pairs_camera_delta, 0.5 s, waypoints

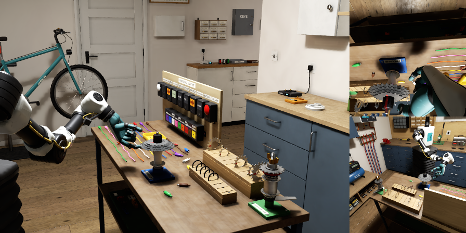R -138 79 1408, 96 19 -22, -5 84 54, 38, tips 14 15 124, 15 92 122, 6 43 70, -10 40 62, -21 39 56. Base. Camera 581, 1 -97 -25

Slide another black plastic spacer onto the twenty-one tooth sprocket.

position x=+34 y=-14 z=+38 rotation rx=+21.7 ry=+12.1 rz=+10.9 grip=-4 thumb thumb_x=+0 thumb_y=-1 thumb_z=+0 index index_x=+0 index_y=-12 index_z=+3 middle middle_x=+0 middle_y=+1 middle_z=+4 ring ring_x=+0 ring_y=+0 ring_z=+4 little little_x=+0 little_y=+0 little_z=+4 | base forward=+0 left=+0 turn_left=+0.0
